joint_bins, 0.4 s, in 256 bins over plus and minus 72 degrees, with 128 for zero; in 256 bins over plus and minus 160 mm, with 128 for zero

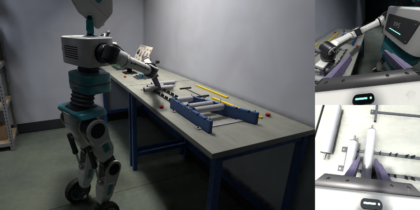R joints 65 7 -69 69 -144 86 78, 632 -45 32, 45 -9 -89, -36 -93 -9, 52. L joints 47 57 -25 113 -45 84 -40, 335 121 305, -25 -88 -41, -97 19 18, 128. Torso joints 386. Base. Camera -734 -1379 523, 68 66 -32, 70 -71 1

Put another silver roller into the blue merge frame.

127 128 128 128 128 127 128 104 128 128 128 128 128 128 128 255 128 128 128 128
